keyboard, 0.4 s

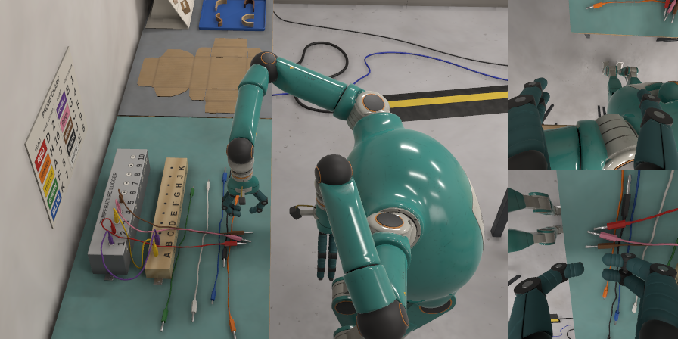R -22 1356 1254, 5 100 -4, -100 5 -4, 23, tips 0 -21 130, 12 20 131, -12 19 131. L 161 1099 912, 0 100 0, 4 0 100, 126, tips 0 75 145, 12 -74 147, -12 -74 147. Base. Camera 1449, 0 69 73, 100 0 0

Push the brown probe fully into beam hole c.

R> d8 f14 s2 i2 l1
